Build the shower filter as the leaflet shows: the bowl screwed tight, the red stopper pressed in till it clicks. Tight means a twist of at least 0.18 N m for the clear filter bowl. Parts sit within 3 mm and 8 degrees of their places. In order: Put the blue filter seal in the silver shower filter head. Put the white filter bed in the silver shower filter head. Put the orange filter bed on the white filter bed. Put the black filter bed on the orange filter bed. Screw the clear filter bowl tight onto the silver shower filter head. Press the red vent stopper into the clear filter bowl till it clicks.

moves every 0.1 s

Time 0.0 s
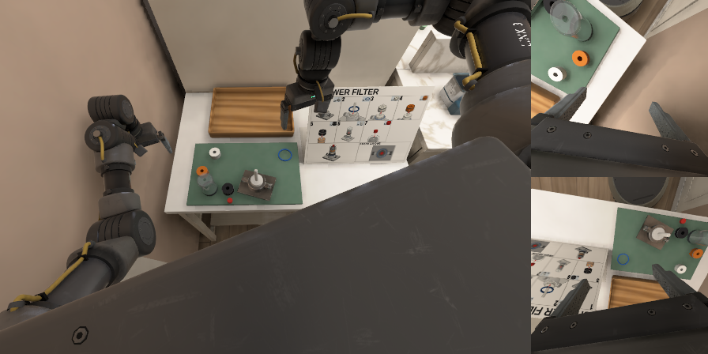C564 R527629357500600500407500463110e585548354 L406660346500600500407500462110e425620272

hold
L500501499
L501506494
L502514486499500501500
L505524475499501502500
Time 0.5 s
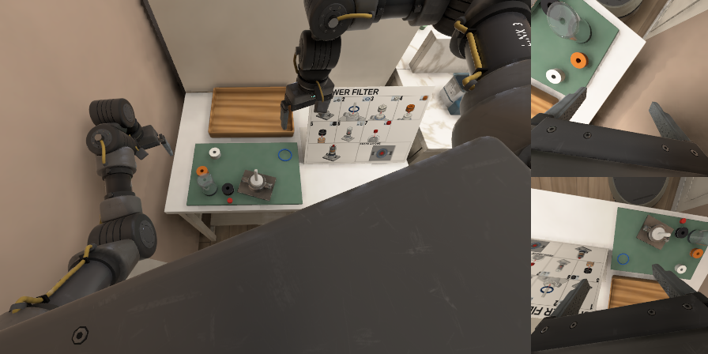C564 R527629357500600500407500463110e585548354 L406663343500600500407499462110e425622269

L508532465499502502500
L511538455499503502500
L514540448498503502500
L519540442498504501500
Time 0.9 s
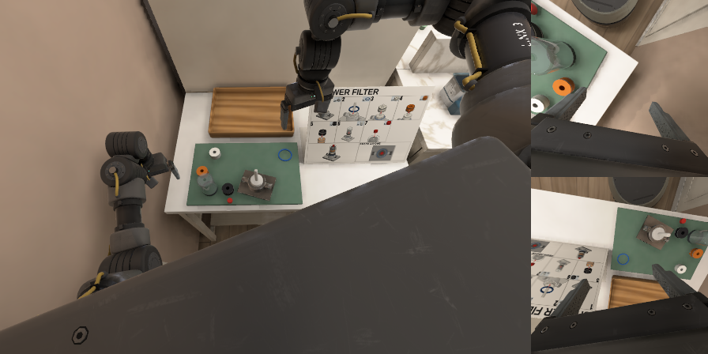C564 R527629357500600500407500462110e585548354 L410677326496600498406496466110e428633252

L523537439498505501500
L525533436498505501500
L527527438499505500500
L527521442499505499500
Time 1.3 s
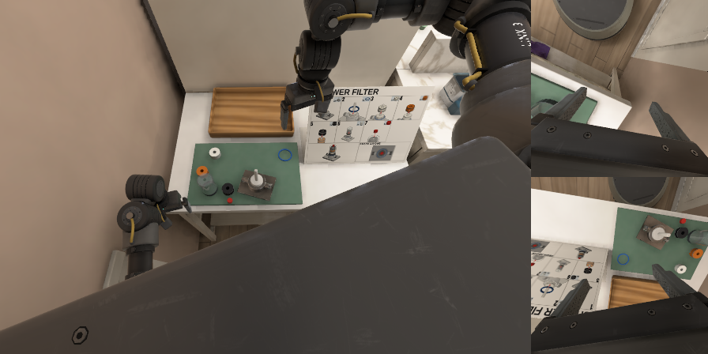C564 R527629357500600500407500462110e585548354 L420691301495600496404494472110e434640227

L525515449499505498500
L521510459499504498500
L515506470
L509504483499501499500
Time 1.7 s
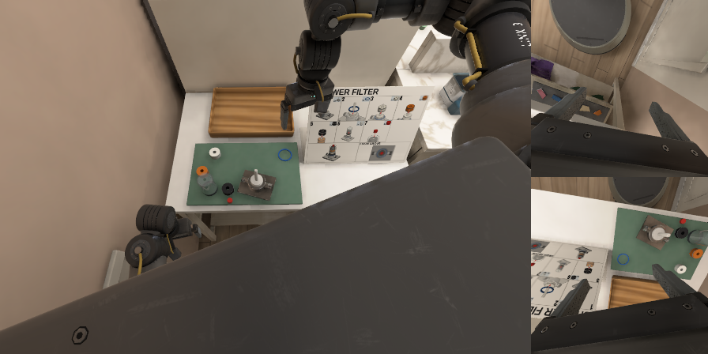C564 R527629357500600500407500462110e585548354 L429695284497600496403496478110e438641209

L504502493
hold
hold
hold
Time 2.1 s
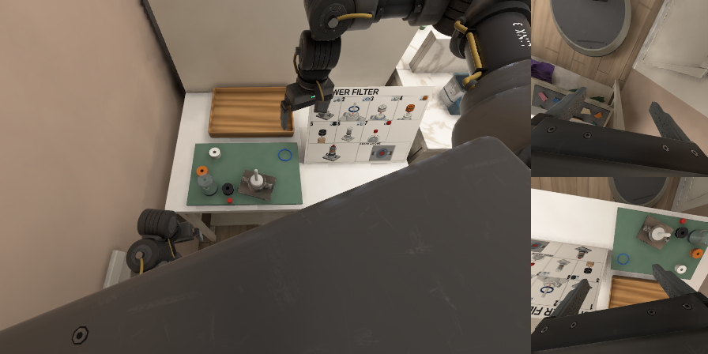C564 R527629357500600500407500462110e585548354 L430696282497600495403496478110e439641208

B500500501
B500500511
B500500529
R498500500 B500500545
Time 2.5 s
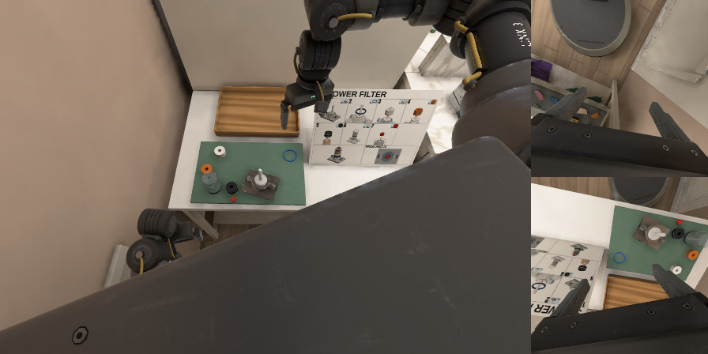C564 R527629357500600500407500462110e587548352 L430696282497600495403496478110e438641209

L498500499500500500500 B500500550
B500500544
B500500528
hold
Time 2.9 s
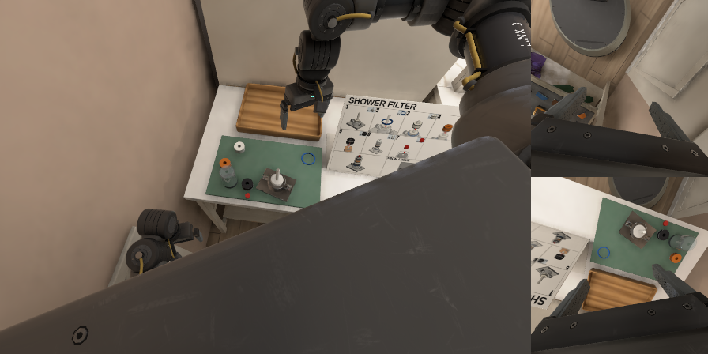C564 R527629357500600500407500462110e586548354 L430696282497600495403496478110e440641208

R504500500 L503499501
hold
hold
hold
